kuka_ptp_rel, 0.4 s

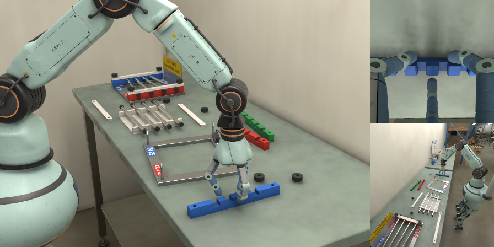R joints 38 41 95 4 40 -4, 419 -339 35, 0 -1 -100, 80 -60 1, 54, tips 0 -35 146, 30 18 146, -30 18 146. Torso joints 317. Base. Camera -178 -1165 623, 46 81 -37, 86 -50 -4

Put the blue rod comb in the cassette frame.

PTP_REL {A1 -0.28, A2 0.92, A3 0.26, A4 0.05, A5 -1.18, A6 0.20}
GRIP(40.0)
SET_thumb({thumb_x 0.0, thumb_y 8.7, thumb_z -0.1})
SET_index({index_x -6.7, index_y -3.6, index_z -0.4})
SET_middle({middle_x 6.7, middle_y -4.6, middle_z -0.4})
